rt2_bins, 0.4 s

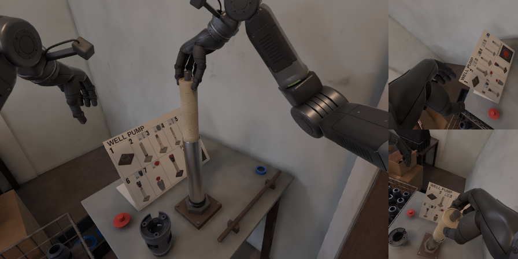R 551 -121 501, 0 31 -95, 98 17 6, 39, tips 15 20 124, 21 73 126, 5 74 126, -13 64 122, -27 68 109. L 618 129 473, 16 -7 -98, -89 42 -17, 56, tips 15 -11 124, 22 -83 126, 4 -83 126, -12 -83 122, -28 -85 110. Base. Camera 76 119 665, 77 -40 -50, -50 -86 -7

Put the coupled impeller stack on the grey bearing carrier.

0 134 130 106 126 136 128 192 128 128 128 128 128 128 128 128 128 129 128 128 128 128 128 128 128 128 128 128 128 106 128 128 128 128 128 128 128 128 128 128 128 128 128 128 128 128 128 128
